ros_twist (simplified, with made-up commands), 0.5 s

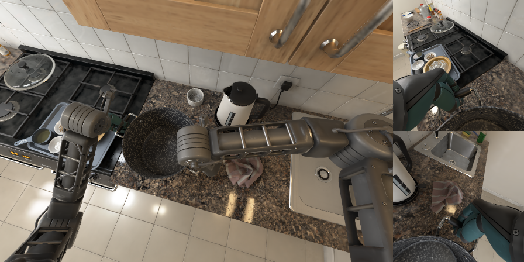R 345 3 1105, 22 39 -90, -31 -84 -44, 0, tips 17 46 121, 23 55 124, 7 48 122, -10 41 57. L 456 299 1100, 18 -43 -88, -34 -87 36, 0, tips 16 -44 122, 22 -55 125, 4 -46 121, -12 -47 121. Base. Head 5 67. Camera 218 5 1657, 39 3 -92, 9 -100 0

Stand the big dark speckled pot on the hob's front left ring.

right_twist: {linear: {x: -0.164, y: 0.011, z: 0.029}, angular: {x: -0.01, y: 0.00, z: -0.57}}
right_gripper: {position: 0.001}
right_thumb: {thumb_x: -0.003, thumb_y: 0.000, thumb_z: 0.000}
right_index: {index_x: 0.000, index_y: 0.000, index_z: 0.000}
right_middle: {middle_x: 0.000, middle_y: 0.000, middle_z: 0.000}
right_ring: {ring_x: 0.000, ring_y: 0.003, ring_z: -0.003}
left_twist: {linear: {x: -0.011, y: -0.077, z: 0.027}, angular: {x: 0.00, y: -0.01, z: -0.55}}
left_gripper: {position: 0.000}
left_thumb: {thumb_x: -0.002, thumb_y: 0.001, thumb_z: 0.003}
left_index: {index_x: 0.000, index_y: 0.003, index_z: -0.003}
left_middle: {middle_x: 0.000, middle_y: 0.000, middle_z: 0.000}
left_ring: {ring_x: 0.000, ring_y: -0.003, ring_z: 0.001}
cmd_vel: {linear: {x: 0.000, y: 0.000}, angular: {z: 0.000}}
head: {pan: 0.00, tilt: 0.00}
